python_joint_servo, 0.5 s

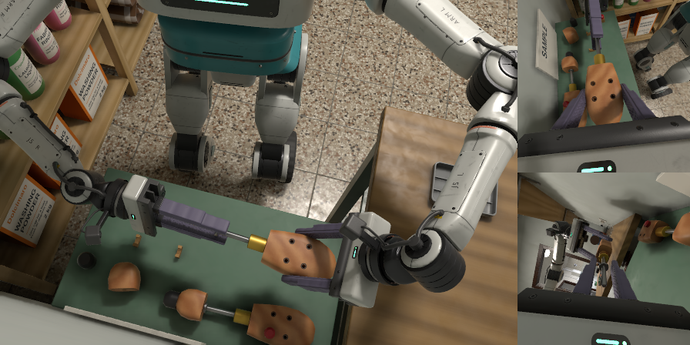R joints 58 42 -80 96 -6 26 -32, 501 45 146, 20 98 -1, 19 -5 -98, 32. L joints 98 45 -98 72 -49 81 -78, 529 182 145, -12 -57 -81, -98 20 0, 73. Torso joints 304. Base. Camera 689 103 907, -37 0 -93, -10 99 4
right.servo_j([1.020, 0.734, -1.397, 1.672, -0.109, 0.455, -0.551])
right.gripper.move(0.032)
left.servo_j([1.706, 0.780, -1.711, 1.253, -0.862, 1.411, -1.363])
left.gripper.move(0.073)
torso.move(0.304)
base.move(0.000, 0.000, 0.000)

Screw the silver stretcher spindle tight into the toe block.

right.servo_j([1.056, 0.802, -1.428, 1.725, -0.135, 0.441, -0.530])
right.gripper.move(0.072)
left.servo_j([1.705, 0.783, -1.710, 1.258, -0.861, 1.409, -1.363])
left.gripper.move(0.063)
